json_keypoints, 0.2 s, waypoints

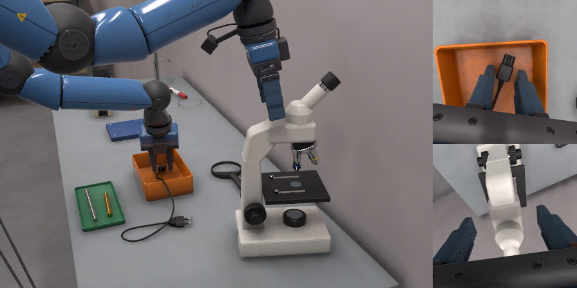R 656 56 1103, 20 -1 -98, 3 100 0, 88. L 430 389 829, 0 30 -95, 100 1 0, 31. Base. Camera 488 -797 1411, 7 91 -41, 100 -9 -3
{"right": {"points": [632.0, 56.3, 1220.4, 654.6, 1.7, 1102.8, 657.6, 109.7, 1102.8]}, "left": {"points": [430.1, 353.0, 943.4, 455.3, 389.0, 828.9, 404.5, 388.7, 828.9]}, "base": [0.0, 0.0, 0.000]}

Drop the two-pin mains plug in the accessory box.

{"right": {"points": [632.2, 56.3, 1220.0, 654.8, 1.7, 1102.4, 657.8, 109.7, 1102.4]}, "left": {"points": [429.2, 351.2, 953.0, 454.4, 387.2, 838.5, 403.6, 386.9, 838.5]}}
